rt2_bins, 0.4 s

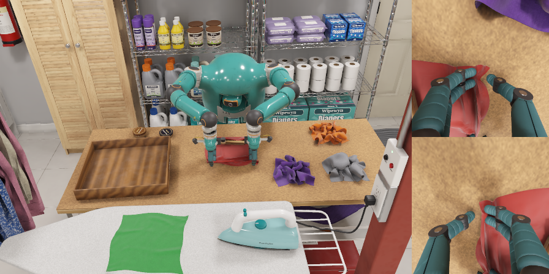R 650 -116 18, -1 0 -100, -100 2 1, 17, tips 0 -18 146, 12 15 146, -12 16 146. L 646 80 17, 0 1 -100, 100 0 0, 18, tips 0 20 146, 12 -15 146, -12 -16 147. Base. Camera 1967 -32 1102, -81 -6 -58, -4 100 -5

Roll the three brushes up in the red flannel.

0 133 128 128 128 128 128 174 128 124 128 128 136 128 128 134 128 133 128 128 128 128 128 182 128 130 128 128 121 128 128 122 128 128 128 128
